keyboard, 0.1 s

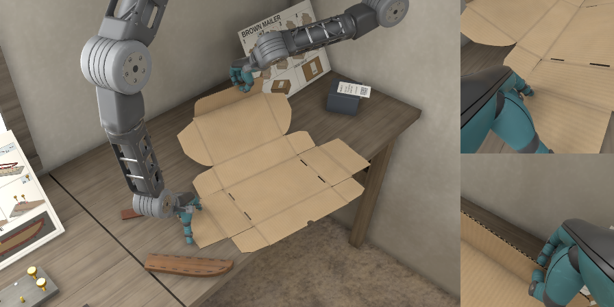R 39 764 1207, -4 100 7, -58 -8 81, 0, tips 17 39 107, 19 53 106, 6 47 65, -10 43 56. L -87 956 834, 26 96 -3, -17 1 -99, 74, tips 15 14 122, 15 -106 123, 6 -43 74, -10 -40 66. Base. Camera 966, 1 65 76, 100 -1 0

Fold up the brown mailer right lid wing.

R> d10 r10 s13 i2 j2 middle 0 -1 -1 L> x15
